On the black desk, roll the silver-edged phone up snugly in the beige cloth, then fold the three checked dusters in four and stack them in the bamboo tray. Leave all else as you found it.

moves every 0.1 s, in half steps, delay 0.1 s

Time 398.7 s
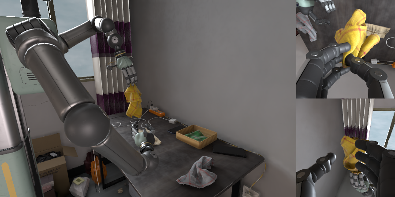C513 R488584446484480597401500484034t500473645i523525646m500525646r477525646e463534338 L475530472531595500458514590000t500507645i523499645m500491648r477503645e419440533

hold
hold
hold
hold
R494500501502502500500t500502499i500499500m500499500
R490500501502506500500t500503499
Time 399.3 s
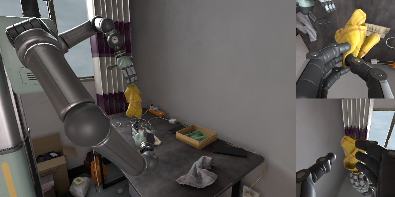C513 R488584446485480597401500484034t500473645i523525646m500525646r477525646e463535338 L475530472531595500458514590000t500507645i523499645m500491648r477503645e419440533

R488500501502512498500t500506499i500498500m500498500r500498500
R484500500504516498500t500501500
R480500502504520498500t500503500r500499500
R477502503504524500500t500498500
R475502505506528501500
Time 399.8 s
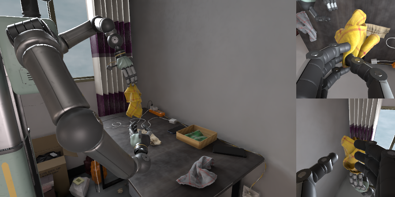C513 R485585446498477597400501498028t500477645i523523646m500523646r477523646e457538335 L475530472531595500458514590000t500507645i523499645m500491648r477503645e419440533

R473502507506530499500t500498500
R475502509506530499500
R475502509506528499500
R477500511506530499500e466532516
R478500514506530499500
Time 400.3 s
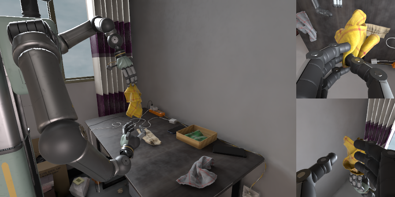C513 R479586448524471593403501525030t500475645i523523646m500523646r477523646e447545337 L475530472531595500458514590000t500507645i523499645m500491648r477503645e419440533

R480500516506530499500
R482500518506530499500t500501500i500499500m500499500r500499500
R484498520504530498500t500502500
R481498524504530498500t500505499i500497500m500497500r500498500
R481496530504530496500t500500501i500500501m500500501r500501500
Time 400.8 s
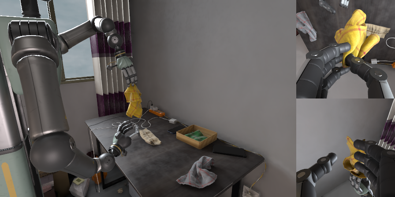C513 R475586453548466581414501551028t500476645i523522646m500522646r477523646e435556345 L475530472531595500458514590000t500507645i523499645m500491648r477503645e419440533

R480496532504530496500i500500501m500500501r500500501
R480496532504530496500t500498500i500501500m500501500
R480496532504530496500r500499500
R483496528504530496500e428528564
R487494523504528496500e425522562
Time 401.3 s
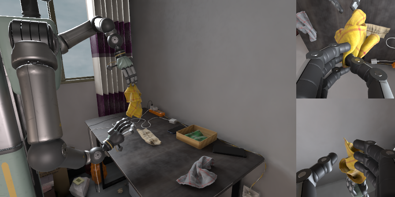C513 R471585461567461563431501573028t500476645i523522647m500522647r477522647e418565361 L475530472531595500458514590000t500507645i523499645m500491648r477503645e419440533

R500492518502520498500e447514544
R514486516502512500500
R522484517
R528484517
R528484515
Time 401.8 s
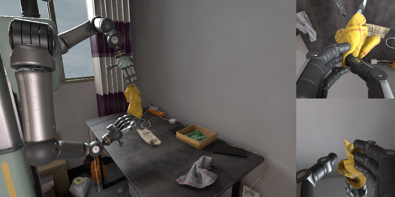C513 R474582466575459553442499581029t500476645i523522647m500522647r477522646e413567368 L475530472531595500458514590000t500507645i523499645m500491648r477503645e419440533

R525484513
R519486510
R515490508
R511492505
R508494503
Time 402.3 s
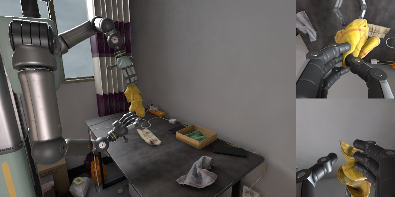C513 R480579469574459553442499581029t500476645i523522647m500522647r477522646e417567369 L475530472531595500458514590000t500507645i523499645m500491648r477503645e419440533

R504496500
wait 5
R498500498
hold
hold
hold
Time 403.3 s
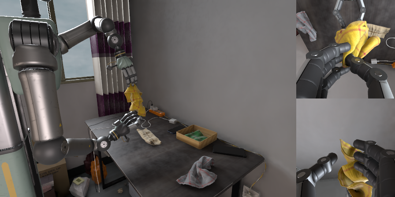C513 R481579469574459553442499581029t500476645i523522647m500522647r477522646e417567369 L475530472531595500458514590000t500507645i523499645m500491648r477503645e419440533

hold
R498504502t500498500i500502500m500502500r500503500
R498508504t500494500i500506500m500506500r500506500
R499508506t500491500i500509500m500509500r500509500
R499508508t500489500i500511500m500511500r500511500
R499508510t500489500i500511500m500511500r500511500
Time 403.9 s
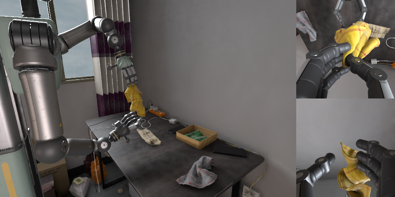C513 R481581470574459553442499581044t500469645i523530647m500530647r477530646e416567372 L475530472531595500458514590000t500507645i523499645m500491648r477503645e419440533

R497506510r500508500
R497504508
R497502506
R495500507
R493498507
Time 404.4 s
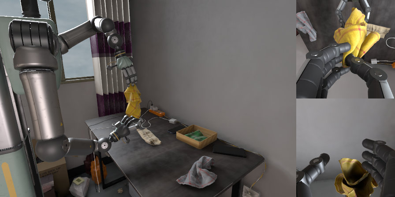C513 R481582473574459553442499581058t500461645i523537647m500537647r477537646e416568375 L475530472531595500458514590000t500507645i523499645m500491648r477503645e419440533

R493498505
R495498506
hold
hold
hold
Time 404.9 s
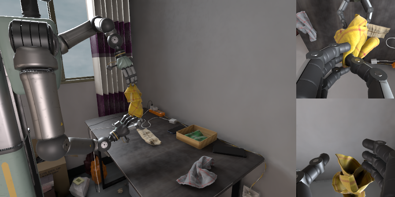C513 R480582474574459553442499581059t500461645i523537647m500537647r477537646e415568375 L475530472531595500458514590000t500507645i523499645m500491648r477503645e419440533

hold
hold
hold
hold
hold
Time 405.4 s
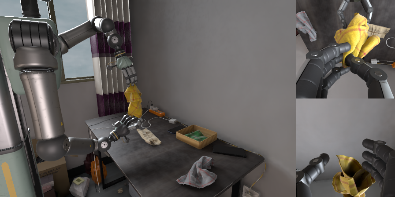C513 R480582474574459553442499581059t500461645i523537647m500537647r477537646e415568375 L475530472531595500458514590000t500507645i523499645m500491648r477503645e419440533

hold
hold
hold
hold
hold
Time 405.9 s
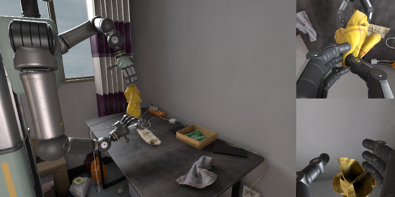C513 R480582474574459553442499581059t500461645i523537647m500537647r477537646e415568375 L475530472531595500458514590000t500507645i523499645m500491648r477503645e419440533

hold
hold
hold
hold
hold
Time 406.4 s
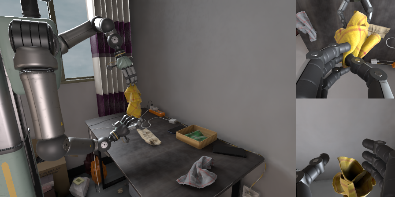C513 R480582474574459553442499581059t500461645i523537647m500537647r477537646e415568375 L475530472531595500458514590000t500507645i523499645m500491648r477503645e419440533

hold
hold
hold
hold
hold
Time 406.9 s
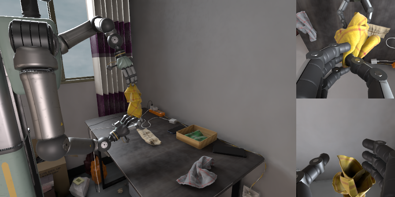C513 R480582474574459553442499581059t500461645i523537647m500537647r477537646e415568375 L475530472531595500458514590000t500507645i523499645m500491648r477503645e419440533

hold
hold
Rt500502500i500498500m500498500r500498500
Rt500505500i500495500m500495500r500495500
hold
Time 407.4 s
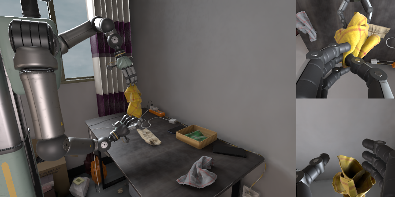C513 R480582474574459553442499581054t500463645i523535647m500535647r477535646e415568375 L475530472531595500458514590000t500507645i523499645m500491648r477503645e419440533

Rt500505500i500495500m500495500r500495500
Rt500505500i500495500m500495500r500495500
Rt500505500i500495500m500495500r500495500
Rt500505500i500495500m500495500r500495500
Rt500505500i500495500m500495500r500495500
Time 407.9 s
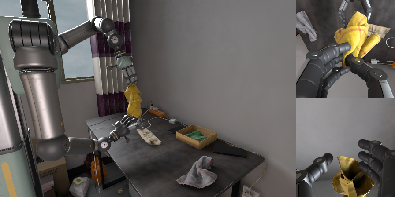C513 R480582474574459553442499581042t500469645i523529647m500529647r477529647e415568375 L475530472531595500458514590000t500507645i523499645m500491648r477503645e419440533

Rt500505500i500495500m500495500r500495500
Rt500505500i500495500m500495500r500495500
Rt500505500i500495500m500495500r500495500
Rt500504500i500495500m500495500r500495500
Rt500504500i500495500m500495500r500495500
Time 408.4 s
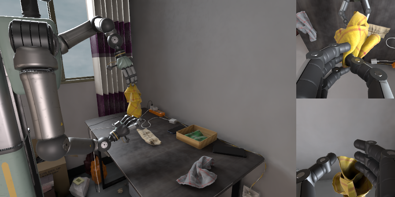C513 R480582474574459553442499581029t500475645i523522647m500522647r477522647e415568375 L475530472531595500458514590000t500507645i523499645m500491648r477503645e419440533

Rt500504500i500495500m500495500r500495500
Rt500504500i500495500m500495500r500495500
Rt500504500i500495500m500495500r500495500
Rt500504500i500495500m500495500r500495500
Rt500504500i500494500m500494500r500495500
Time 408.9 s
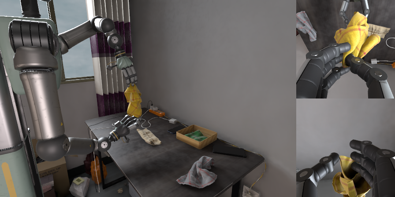C513 R480582474574459553442499581016t500481645i523515647m500515647r477515647e415568375 L475530472531595500458514590000t500507645i523499645m500491648r477503645e419440533

Rt500504500i500494500m500494500r500495500
Rt500504500i500494500m500494500r500495500
Rt500504500i500494500m500494500r500495500
Rt500504500i500494500m500494500r500495500
Rt500504501r500495500
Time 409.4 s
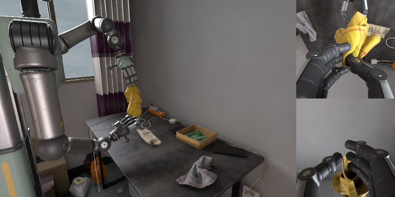C513 R480582474574459553442499581003t500486645i523506647m500507647r477508647e415568375 L475530472531595500458514590000t500507645i523499645m500491648r477503645e419440533

Rt500504501
Rt500505500i500497500m500497500r500495500
R500498500t500506500i500496500m500495499r500495500
R502498500t500507500
R502496500t500507499
